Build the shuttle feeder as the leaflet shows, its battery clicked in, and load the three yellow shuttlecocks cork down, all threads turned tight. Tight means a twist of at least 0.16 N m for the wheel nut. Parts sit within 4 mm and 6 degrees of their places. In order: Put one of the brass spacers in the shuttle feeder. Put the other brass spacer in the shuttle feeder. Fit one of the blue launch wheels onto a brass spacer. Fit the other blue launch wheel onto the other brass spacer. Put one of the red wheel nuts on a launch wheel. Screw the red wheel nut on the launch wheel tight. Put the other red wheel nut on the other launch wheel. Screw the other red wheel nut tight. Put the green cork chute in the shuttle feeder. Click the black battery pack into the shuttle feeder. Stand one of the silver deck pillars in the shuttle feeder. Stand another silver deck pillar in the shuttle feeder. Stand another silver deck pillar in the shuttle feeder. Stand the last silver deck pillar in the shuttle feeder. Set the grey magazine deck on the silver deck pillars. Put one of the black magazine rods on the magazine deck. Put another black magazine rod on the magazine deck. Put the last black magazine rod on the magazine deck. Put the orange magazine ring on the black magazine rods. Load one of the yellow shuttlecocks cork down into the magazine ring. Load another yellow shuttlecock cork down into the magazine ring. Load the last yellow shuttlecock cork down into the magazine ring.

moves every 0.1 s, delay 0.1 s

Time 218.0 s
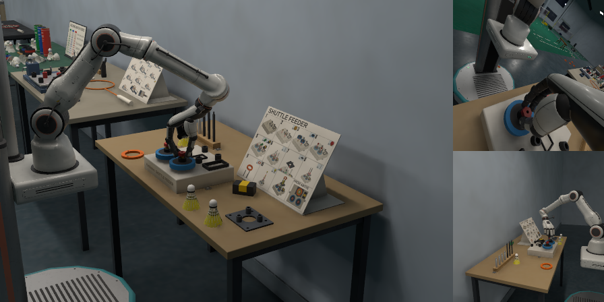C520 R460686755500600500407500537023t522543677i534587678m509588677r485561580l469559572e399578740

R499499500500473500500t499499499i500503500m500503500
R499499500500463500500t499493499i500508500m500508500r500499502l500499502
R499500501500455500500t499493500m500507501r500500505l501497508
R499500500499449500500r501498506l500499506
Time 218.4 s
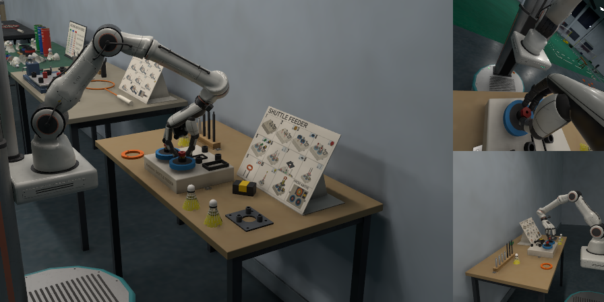C520 R460686755500600501400500502030t521541676i534591678m509592677r485561580l469559572e400579744

R499499500498446499500t500499501r501495506l500499503
R499499500499446499500i499501500r500497506l501498504
R499499500499446500500r500498505l502498504
R500499500498446500500l501499505
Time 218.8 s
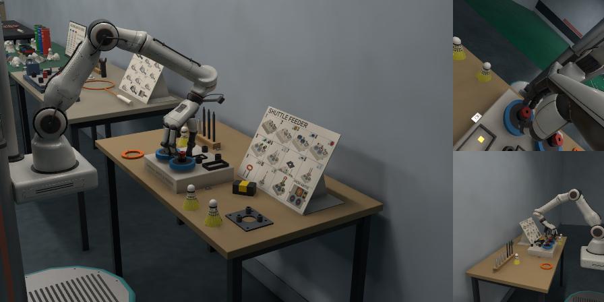C520 R460686755500600502435502424040t521536677i534597678m509597678r486557589l469555580e389573752

R499498500499446499500r500500503
R499498500499446499500l500500502
R499498500499447499500r500501502
R499499500499447499500t500502499i500501500
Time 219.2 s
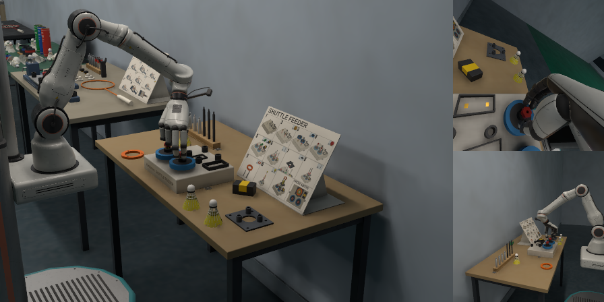C520 R460686755499600501510501400040t521536677i533597678m509597678r486557593l470555584e372564748

R498499500500446499500t501507499i500499500m500498500r500501500
R498498500500449499500t500502500i501500500m500499500r499500500
R498498500500458499500t500502500i500499500m500499500
R498499500500467499500t501509498i500495499m500495498r500500497l501501497
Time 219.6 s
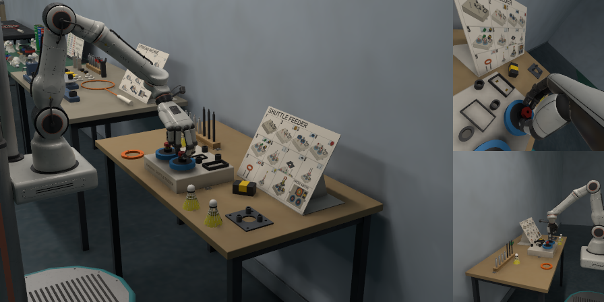C520 R460686755499600500570501429034t522540676i533597678m509596678r486557593l470555584e358560741

R499499499501477499500t500503500i500497500m500496500r500500501l501500500
R499499499501486498500t500507501i500493501m500491501r500500501
Rt499495501i500491501m500491501r500500502l500500502
R499501500i500490500m500495500
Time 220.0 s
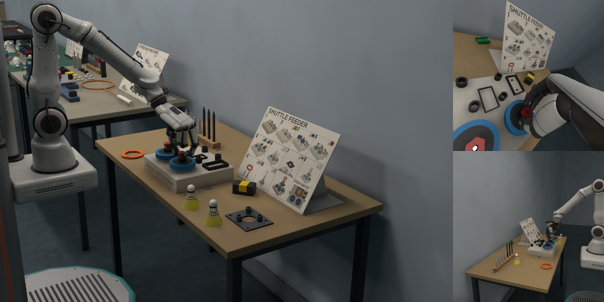C520 R460686755500600500592500460025t522544677i534591678m509589678r486557594l470555584e349559737

R500501500500500500500m500500499
R499501500t501514497i499496498m500494497r500500498l500500499
Rt502526494i498492497m499489496r500500496l501500496
Rt503533490i497487495m499485494r500500496l501501496
